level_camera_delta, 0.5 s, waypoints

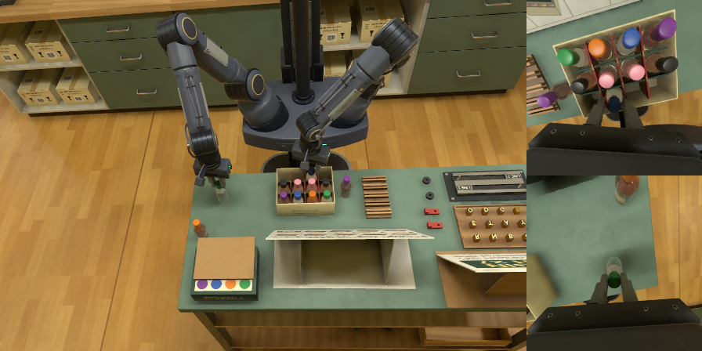R -267 1160 751, 0 100 0, -98 0 18, 22. L 43 1156 781, 0 100 -1, -94 1 35, 33. Base. Camera 1255, -8 83 55, 99 10 0

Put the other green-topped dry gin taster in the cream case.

R531457505500494500478 L524457491501495500507
